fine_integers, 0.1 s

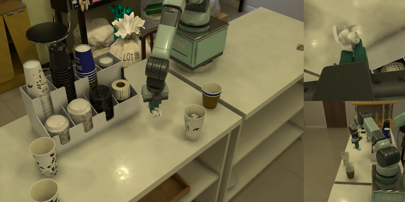R 257 -538 145, -17 7 -98, -49 -87 2, 6. Camera 1023 -1235 1032, -58 52 -63, 67 74 0
25673,-53766,14536,-30006,7848,2802,611

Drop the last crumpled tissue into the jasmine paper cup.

29108,-50533,16842,-30052,7852,2244,533
